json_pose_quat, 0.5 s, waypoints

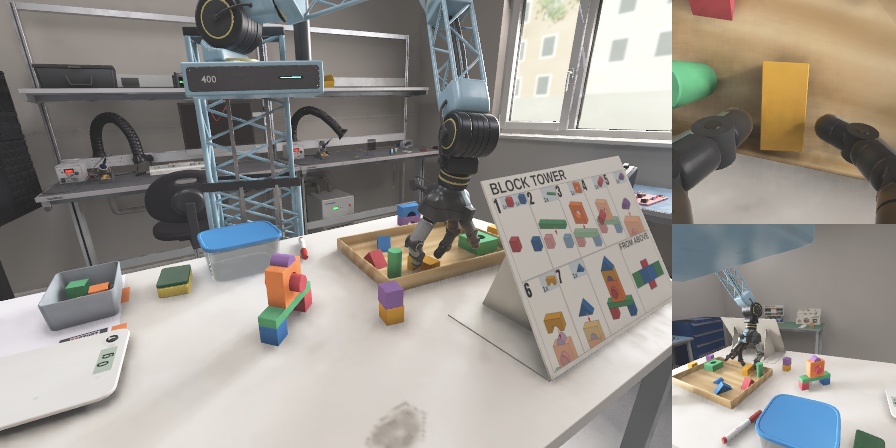R 464 420 56, -24 -11 -96, -41 91 0, 47, tips 0 -36 176, 30 123 159, 0 34 178, -30 125 157. Camera 1123 102 376, -93 15 -32, 17 99 -4
{"arm": {"position": [0.464, 0.420, 0.056], "rotation": [0.130, 0.206, -0.969, 0.028], "gripper": 0.047, "thumb": [0.000, -0.036, 0.176], "index": [0.030, 0.123, 0.159], "middle": [0.000, 0.034, 0.178], "ring": [-0.030, 0.125, 0.157]}}

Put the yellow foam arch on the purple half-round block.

{"arm": {"position": [0.464, 0.419, 0.041], "rotation": [0.129, 0.206, -0.970, 0.027], "gripper": 0.031, "thumb": [0.000, -0.028, 0.176], "index": [0.030, 0.125, 0.156], "middle": [0.000, 0.025, 0.178]}}
